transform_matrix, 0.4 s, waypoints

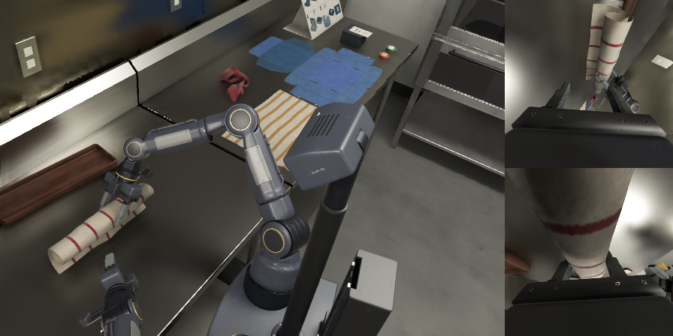R 571 -128 87, 15 55 -82, -95 30 3, 58. L 444 47 115, 52 -74 -43, 51 -14 85, 72. Base. Camera 5 654 1160, 15 -73 -67, -94 -31 12
right matrix: -0.265 -0.953 0.146 0.571 -0.777 0.301 0.553 -0.128 -0.572 0.033 -0.820 0.087; gripper: 0.058
left matrix: 0.688 0.507 0.520 0.444 0.660 -0.139 -0.738 0.047 -0.302 0.851 -0.430 0.115; gripper: 0.072
base: 0.000 0.000 0.000

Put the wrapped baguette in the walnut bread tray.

right matrix: -0.125 -0.914 0.385 0.652 -0.822 0.312 0.476 -0.167 -0.556 -0.257 -0.791 0.091; gripper: 0.055
left matrix: 0.688 0.506 0.521 0.456 0.661 -0.141 -0.737 0.072 -0.300 0.851 -0.431 0.132
